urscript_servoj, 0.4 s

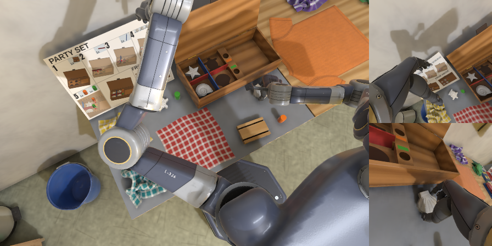R joints 57 48 -108 113 8 -100 99, 413 -203 19, 0 0 -100, 76 -65 0, 39, tips 15 10 125, 15 83 126, 6 45 63, -10 42 56, -22 42 51. L joints 29 104 -56 73 67 -99 39, 590 151 418, 0 0 -100, -100 0 0, 96, tips 15 12 123, 21 -106 124, 4 -106 125, -13 -107 122, -28 -104 102. Torso joints 553. Base. Camera 162 301 946, 29 -14 -95, -47 -88 -1
servoj([0.9935, 0.8382, -1.8870, 1.9777, 0.1458, -1.7476, 1.7224]) # right
rq_move(152) # right
set_thumb([0.015, 0.010, 0.125]) # right
set_index([0.015, 0.083, 0.126]) # right
set_middle([0.006, 0.045, 0.063]) # right
set_ring([-0.010, 0.042, 0.056]) # right
set_little([-0.022, 0.042, 0.051]) # right
servoj([0.5009, 1.8076, -0.9860, 1.2703, 1.1681, -1.7198, 0.6774]) # left
rq_move(0) # left
set_thumb([0.015, 0.012, 0.123]) # left
set_index([0.021, -0.106, 0.124]) # left
set_middle([0.004, -0.106, 0.125]) # left
set_ring([-0.013, -0.107, 0.122]) # left
set_little([-0.028, -0.104, 0.102]) # left
set_torso([0.553])
set_base([0.000, 0.000, 0.0000])

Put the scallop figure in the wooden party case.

servoj([1.0630, 0.7529, -1.8304, 2.0367, 0.0804, -1.7469, 1.5167]) # right
rq_move(193) # right
set_thumb([0.015, 0.026, 0.123]) # right
set_index([0.016, 0.068, 0.125]) # right
set_middle([0.006, 0.045, 0.062]) # right
set_ring([-0.011, 0.043, 0.055]) # right
set_little([-0.022, 0.042, 0.050]) # right
set_base([0.000, 0.000, -0.0001])
